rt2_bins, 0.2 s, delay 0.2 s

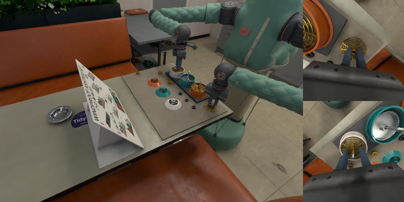R 579 -183 843, 0 0 -100, 50 87 0, 34. L 627 154 775, 0 0 -100, -24 97 0, 16. Base. Camera 1242 450 1351, -43 -60 -68, -82 57 1

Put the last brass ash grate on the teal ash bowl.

0 141 141 146 128 128 128 170 128 128 128 128 128 128 254 128 128 128
